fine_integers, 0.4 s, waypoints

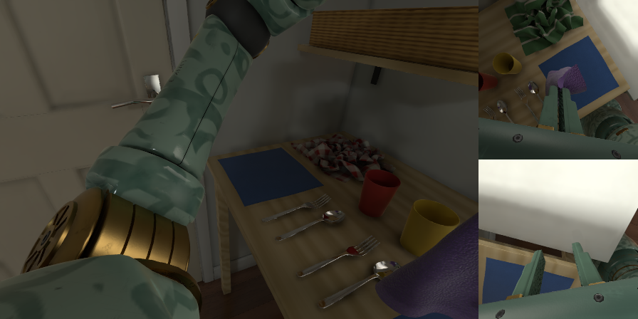R 450 -216 199, -1 -1 -100, -87 -50 1, 39. L 484 137 393, 35 -20 -92, -68 -72 -11, 4. Base. Head 69 31. Camera 180 84 483, 31 79 -52, 93 -36 0
44987,-21594,19904,27123,-15701,-34,3915,48405,13686,39279,27999,-11494,6322,413,0,0,0,11992,5497

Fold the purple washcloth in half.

44973,-21604,19912,27130,-15704,-40,3915,49250,8747,39169,27559,-11393,6045,610,1,1,-1,11990,5498
